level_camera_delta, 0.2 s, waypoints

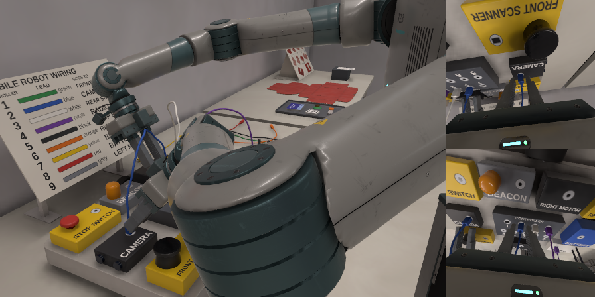R -151 403 796, 47 85 -24, 45 0 90, 28. L -173 415 614, -57 77 28, -44 0 -90, 28. Base. Camera 542, 0 39 92, 100 0 0

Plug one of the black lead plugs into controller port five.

R488457506503500505500 L516457492497500495500 B500500500
